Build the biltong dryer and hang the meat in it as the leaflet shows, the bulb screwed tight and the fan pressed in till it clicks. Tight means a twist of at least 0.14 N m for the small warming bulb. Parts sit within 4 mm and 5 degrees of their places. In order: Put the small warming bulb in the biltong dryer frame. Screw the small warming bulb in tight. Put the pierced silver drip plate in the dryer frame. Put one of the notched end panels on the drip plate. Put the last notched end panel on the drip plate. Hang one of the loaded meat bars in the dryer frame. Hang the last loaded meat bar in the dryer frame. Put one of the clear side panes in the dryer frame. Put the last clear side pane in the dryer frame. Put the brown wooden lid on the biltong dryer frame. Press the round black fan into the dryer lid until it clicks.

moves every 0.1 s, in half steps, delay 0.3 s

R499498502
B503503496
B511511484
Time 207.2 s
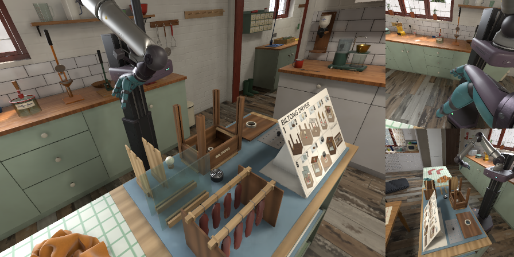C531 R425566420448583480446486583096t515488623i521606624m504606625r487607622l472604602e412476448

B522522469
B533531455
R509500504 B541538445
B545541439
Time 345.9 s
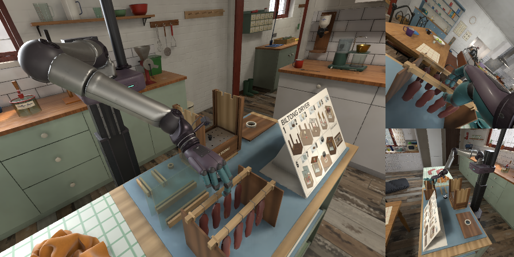C531 R514607341525593472561462430020t515529625i524564626m506565625r490540566l479540559e408520371

Rt501507498i499494498m500497498
Rt503521491i497486495m499490495r500500498l500500499
Rt504533483i496480492m499484491r500500497l500500497
Rt504530485
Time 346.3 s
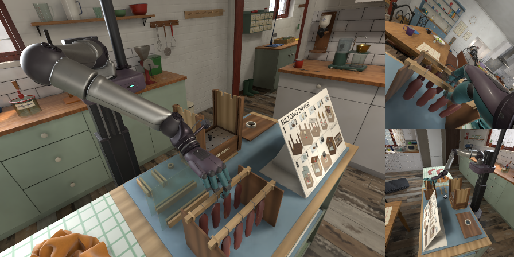C531 R514609341525593472561462430011t515534625i524560626m506561626r490540566l479540559e408522371

Rt504530485i497481492m499484492r500500497
Rt504530485i498480492r500500497l501501498
Rl501501498
Rt504529486i496482492r500500497l500501498
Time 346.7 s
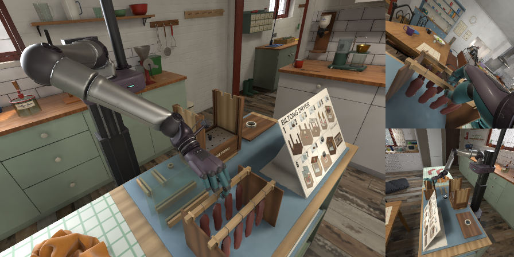C531 R514609341524593472561463430006t515538623i522559626m506559625r490540563l479540557e408522371

Rt503527488i495483493m501486494l500500498
R497496504t503524490i495485494m501488495r500501497l500500498
R498486502t502522490l500501498
R498476502t502521491i497486494m500489494l500501498e492486501
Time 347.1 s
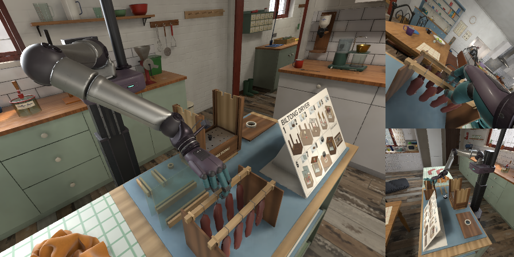C531 R514609340524593472561462430006t515537624i526558626m504559625r490540560l479541554e408522371

R498458502t502520492i498486495m500490495r499501498e494476501
R498448502i498487495
R498448502t502523491i497487495r500501499
R500456502
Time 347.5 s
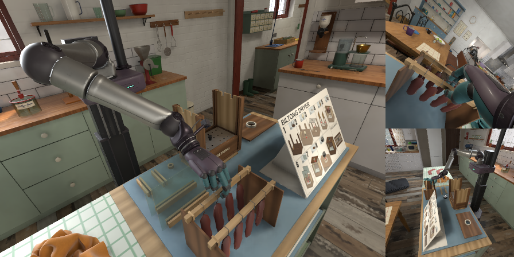C531 R514608341524593472561462430007t515537624i524558626m506559625r490541557l478541552e408521371

R500470502
hold
hold
R498496502
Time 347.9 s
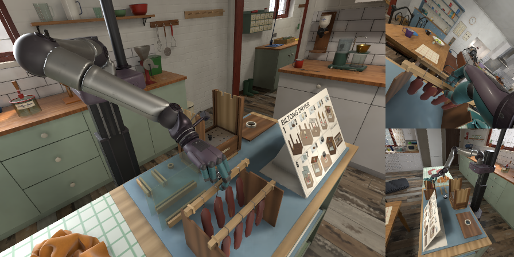C531 R514601341525593472561462430007t514536624i524557625m506558624r490542556l478542551e407516371

Rt503522491i497489496m499492496r499501499
hold
R498496502
R498482502t503523490i498488495m500491496
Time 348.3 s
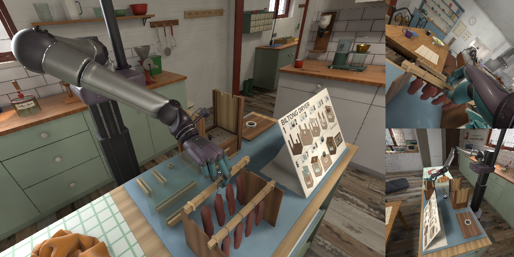C531 R514599341524593472561463430007t514536624i524557625m506558624r490542556l478542551e407514372

R498464502
R497436504t504524490i498487495m500490496e490452509
R495412505e485434514
R492386509e482414521
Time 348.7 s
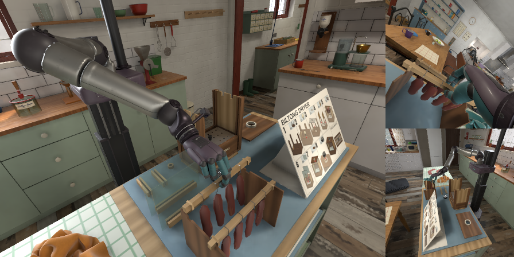C531 R514599341524593472561463430007t514536624i523557626m506558624r490543556l478542551e407514372

R489368514e478396531
R486358522e475386538
R484356532e475384549
R484358546502500500500t503523491i497488496m499491496e476384557
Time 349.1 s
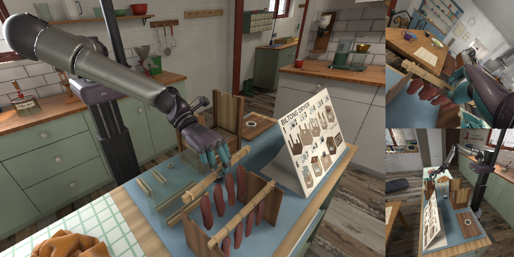C531 R514587341525593472561462430007t514536624i524557625m506559625r490543556l478542551e405505373

R482362556504500503500e477386565
R486370573506500503500
R487378587507502505500t503521492i498489495
R493392602507502505500t503520492m500492496
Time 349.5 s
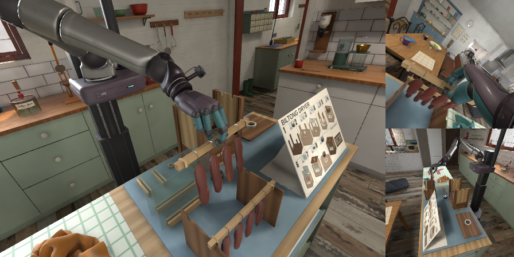C531 R511565345525593472561462430007t514536624i524557626m506559625r490543556l478542551e401487380

R497402613509502508500e500420573
R503416624509502508500i497490496e505434566
R508426631509504508500t504523491i497489496m500491496e510446561
R511438636509504508500t504524490i497488495m500490495
